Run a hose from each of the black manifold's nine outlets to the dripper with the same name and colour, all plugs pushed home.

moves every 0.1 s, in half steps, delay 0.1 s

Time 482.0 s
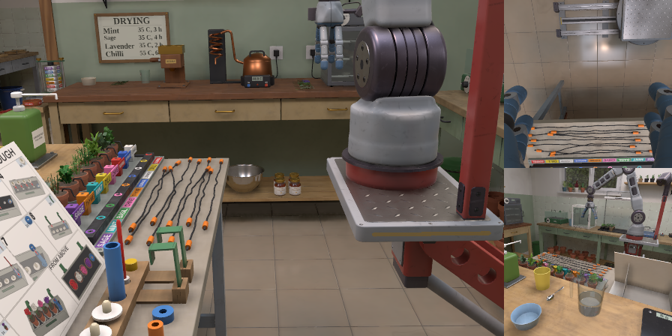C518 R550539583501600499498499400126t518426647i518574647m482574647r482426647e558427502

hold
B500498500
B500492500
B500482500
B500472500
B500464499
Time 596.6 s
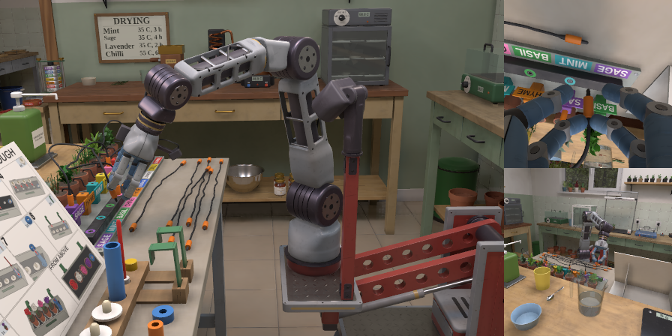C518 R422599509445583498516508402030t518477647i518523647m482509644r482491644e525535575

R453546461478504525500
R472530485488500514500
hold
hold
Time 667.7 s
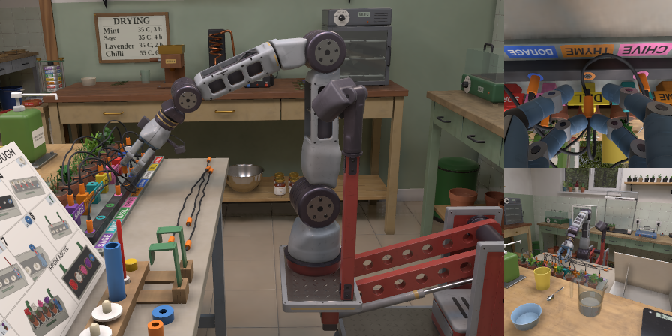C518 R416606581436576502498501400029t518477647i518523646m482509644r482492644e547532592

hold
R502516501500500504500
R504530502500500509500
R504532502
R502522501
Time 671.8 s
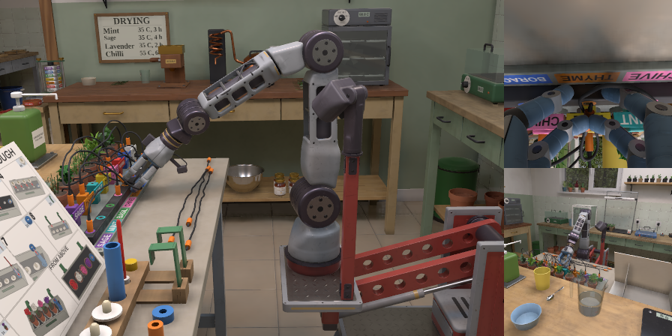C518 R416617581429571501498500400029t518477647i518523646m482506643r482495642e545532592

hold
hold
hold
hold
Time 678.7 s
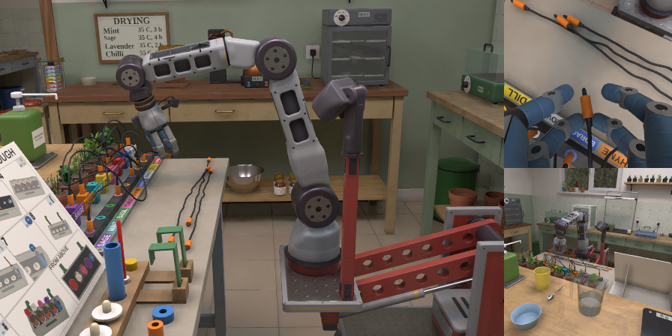C518 R438602603527592528550512414029t518478647i518522646m482510646r482488647e515536590

R513526566510474476500
R507536563510474476500
R503542558510474476500
R498550546509474478500
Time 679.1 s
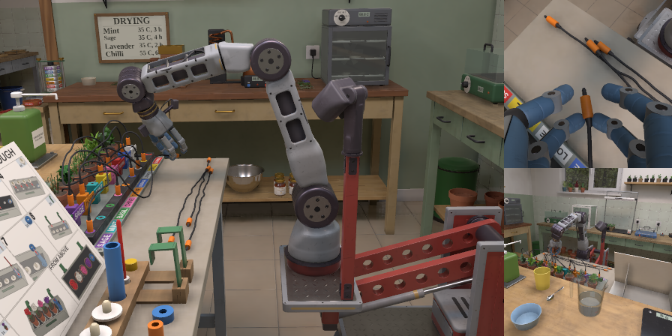C518 R441608619536583541568506427029t518478647i518522646m482510646r482488647e510537592

R496552537510476481500
R498548521508482484500
R497538510507486488500
R496528503
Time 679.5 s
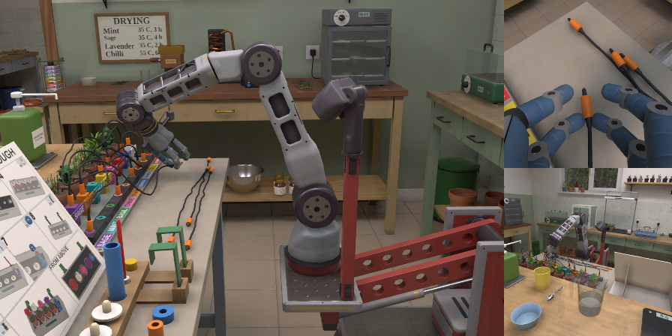C518 R441617625540576552578500438029t518478647i518522646m482510646r482488647e505539592

R500520500
R501514498m500505502r500496501
R500508500
R498504499
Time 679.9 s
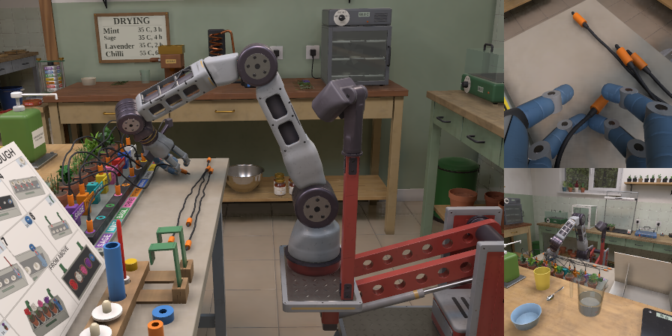C518 R441621626540574553580500440029t518478647i518522646m482507645r482492646e504540592

hold
hold
hold
hold
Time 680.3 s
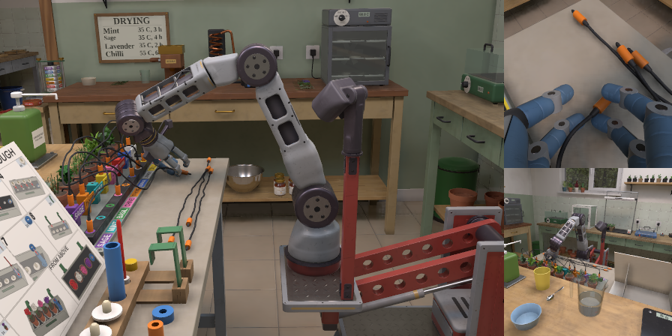C518 R441621625540574553580500440029t518478647i518522646m482511647r482489647e503540592

hold
Rm500511500r500489500
Rt500497500i500503500m500515500r500485500
Rt500495500i500505500m500515500r500485500
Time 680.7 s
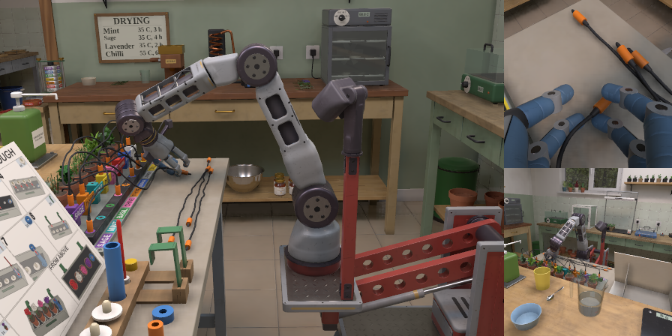C518 R441621625540575553580500440029t518478647i518522646m482512647r482488647e503540592

Rt500495500m500510500
hold
Rr500498500
hold
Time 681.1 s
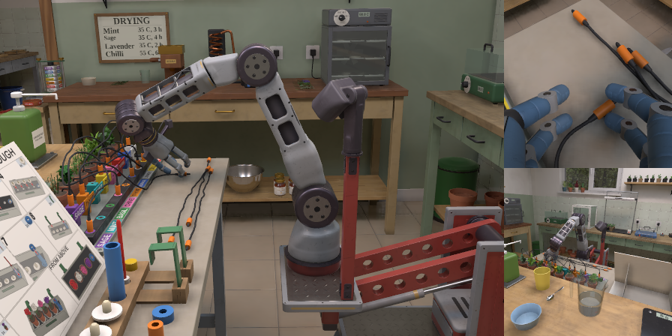C518 R441621625540575553580500440039t518472647i518527646m482527647r482473647e503540592

hold
R500498500
hold
hold
hold
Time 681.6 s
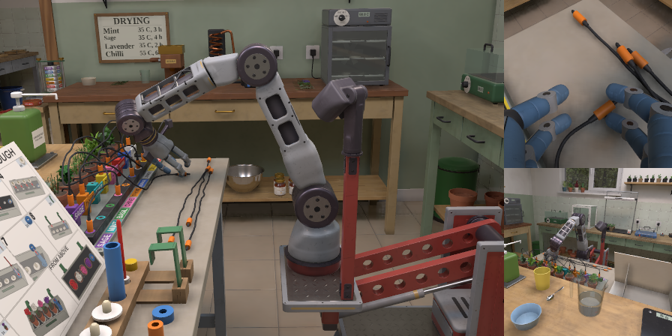C518 R441621625540575553580500440039t518472647i518527646m482528647r482472647e503540592

R500494500501506498500
R498484499502516496500
R494474494506530494500
R488466489506542492500
R482466486506542492500
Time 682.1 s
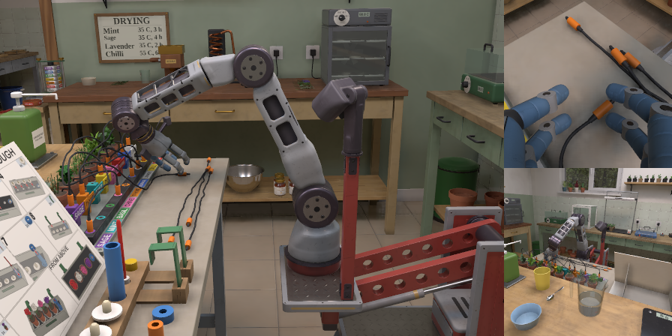C518 R440617625549572549571499429039t518472647i518527646m482528647r482472647e497543593

R482474488506534494500
R486486488505522496500
hold
R498500499501504498500
